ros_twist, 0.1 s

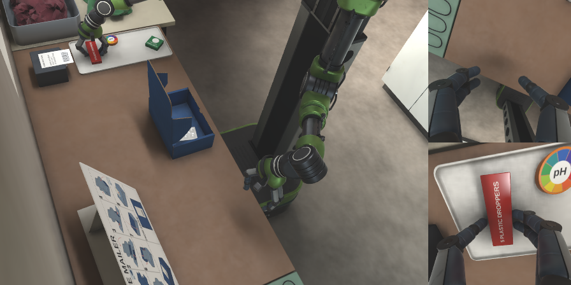R 644 -430 21, -2 -4 -100, -100 7 1, 43, tips 0 -30 145, 12 29 147, -12 31 147. L 396 450 176, 17 6 -98, 35 -94 0, 66, tips 0 42 146, 12 -41 147, -12 -41 147. Base. Camera 885 843 1223, -35 -47 -81, -90 42 14

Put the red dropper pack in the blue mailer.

right_twist: {linear: {x: 0.000, y: 0.000, z: 0.000}, angular: {x: 0.00, y: 0.00, z: 0.00}}
right_gripper: {position: 0.023}
right_thumb: {thumb_x: 0.000, thumb_y: 0.014, thumb_z: 0.000}
right_index: {index_x: 0.000, index_y: -0.019, index_z: 0.000}
right_middle: {middle_x: 0.000, middle_y: -0.011, middle_z: 0.000}
left_twist: {linear: {x: 0.000, y: 0.000, z: 0.000}, angular: {x: 0.00, y: 0.00, z: 0.00}}
left_gripper: {position: 0.066}
left_thumb: {thumb_x: 0.000, thumb_y: 0.000, thumb_z: 0.000}
left_index: {index_x: 0.000, index_y: 0.000, index_z: 0.000}
left_middle: {middle_x: 0.000, middle_y: 0.000, middle_z: 0.000}
cmd_vel: {linear: {x: 0.000, y: 0.000}, angular: {z: 0.00}}
